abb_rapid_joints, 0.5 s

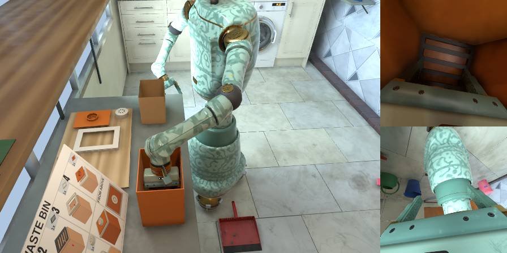R joints 10 60 -58 97 -105 63 -127, 189 -255 689, -33 55 -77, -87 -50 1, 110. L joints 74 60 -80 51 -133 82 47, 519 628 887, 8 28 -96, 96 -28 0, 92. Torso joints 345. Base. Camera 637 1173 1672, -28 -72 -64, -93 36 1
T_ROB_R: MoveAbsJ [10.2,59.7,-57.6,96.8,-104.7,63.4,-126.7], vmax, fine, tool0;
T_ROB_R: g_MoveTo 110.0;
T_ROB_L: MoveAbsJ [73.9,59.7,-79.6,51.4,-133.2,81.9,46.7], vmax, fine, tool0;
T_ROB_L: g_MoveTo 91.8;
Set_torso [344.6];
Set_base [0.0,0.0,0.0];

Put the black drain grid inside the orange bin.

T_ROB_L: MoveAbsJ [74.0,59.6,-79.6,51.4,-133.2,82.0,46.7], vmax, fine, tool0;
T_ROB_L: g_MoveTo 71.8;
